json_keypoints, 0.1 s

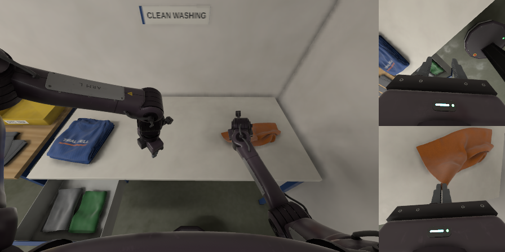R 596 -281 985, 32 -29 -90, -2 -95 30, 3. L 452 167 1104, 7 21 -98, -76 -63 -19, 50. Base. Head 0 50. Camera 134 0 1645, 64 0 -77, 0 -100 0
{"right": {"points": [557.8, -246.3, 1093.2, 596.5, -270.1, 981.5, 596.1, -292.0, 988.4]}, "left": {"points": [443.8, 142.2, 1220.7, 425.3, 145.0, 1097.1, 478.4, 189.0, 1110.1]}, "base": [0.0, 0.0, 0.000], "head": [-0.001, 0.871]}

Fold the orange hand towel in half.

{"right": {"points": [544.5, -245.0, 1111.3, 592.8, -265.2, 1002.6, 595.3, -289.4, 1011.3]}, "left": {"points": [435.3, 155.1, 1221.2, 424.4, 147.9, 1096.9, 475.9, 193.9, 1109.5]}, "base": [-0.1, 0.1, 0.000]}
